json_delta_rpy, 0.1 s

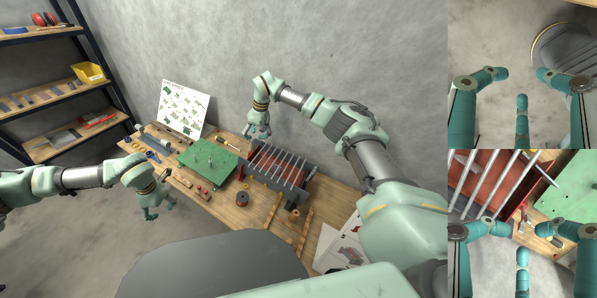R 611 -239 1050, 1 1 -100, 62 78 1, 36, tips 0 -26 132, 22 13 132, -22 13 132. L 384 176 955, 0 0 -100, -9 -100 0, 44, tips 0 30 147, 26 -15 147, -26 -15 146. Base. Camera 107 -13 1522, 68 -11 -72, -16 -99 0

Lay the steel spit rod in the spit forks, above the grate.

{"right": {"position": {"x": 0.5, "y": 0.8, "z": -0.1}}, "left": {"position": {"x": 0.8, "y": 1.0, "z": -0.5}}, "base": {"forward": -1.0, "left": -1.3, "turn_left": -0.2}}
